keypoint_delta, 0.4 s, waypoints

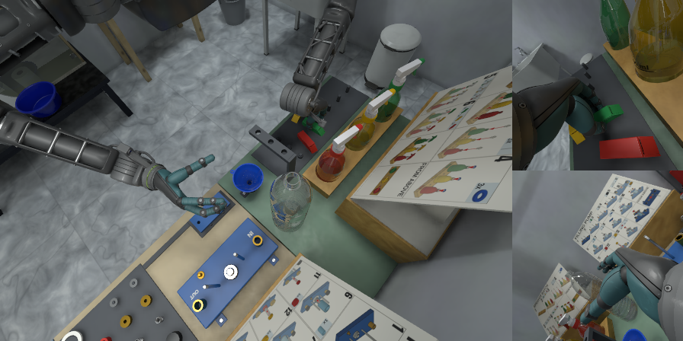R -137 479 199, 96 -4 27, 27 0 -96, 95, tips 15 -8 124, 21 101 126, 4 102 125, -13 102 121. L 130 691 481, -4 100 -4, -64 -6 -77, 21, tips 15 -27 125, 24 -63 126, 6 -63 126, -10 -40 66. Base. Camera 710, -8 91 41, 100 9 0

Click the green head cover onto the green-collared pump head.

R500500500t500499500m500500500 L500493500511502513489500487t502479494i498509497m499509496r500500495 B500500500
